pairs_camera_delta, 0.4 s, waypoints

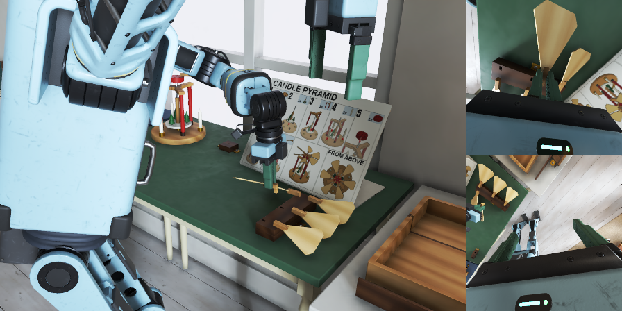R 145 -110 631, 0 91 41, 25 40 -88, 110. L 97 71 1140, 6 92 38, 49 -36 80, 9. Base. Camera 613, 0 -91 -41

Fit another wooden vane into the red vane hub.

R: position x=+0 y=+0 z=+0 rotation rx=-0.1 ry=+0.0 rz=+0.0 | L: position x=-51 y=-78 z=+69 rotation rx=+0.3 ry=-27.9 rz=-11.7 grip=-9 | base forward=+0 left=+0 turn_left=+0.0
